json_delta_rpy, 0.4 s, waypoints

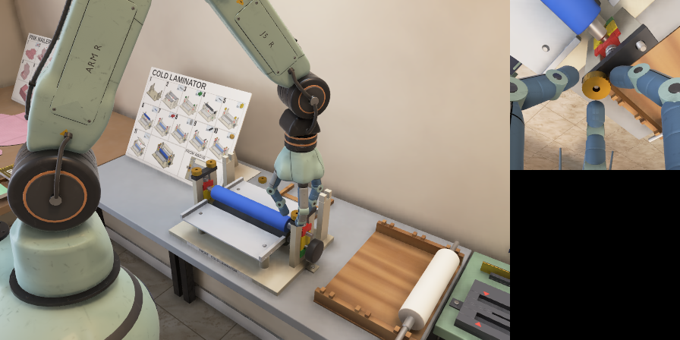R 337 -194 152, 0 0 -100, 27 -96 0, 32, tips 0 -24 146, 20 12 146, -21 13 147. Base. Camera -254 -571 644, 67 55 -49, 63 -77 0

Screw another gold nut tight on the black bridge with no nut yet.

{"arm": {"position": {"x": 0.3, "y": -0.2, "z": 0.0}, "rotation": {"roll": 0.3, "pitch": 0.1, "yaw": 52.1}, "thumb": {"thumb_x": 0.0, "thumb_y": -0.1, "thumb_z": 0.0}, "index": {"index_x": 0.2, "index_y": 0.0, "index_z": 0.0}, "middle": {"middle_x": 0.2, "middle_y": 0.2, "middle_z": -0.1}}}
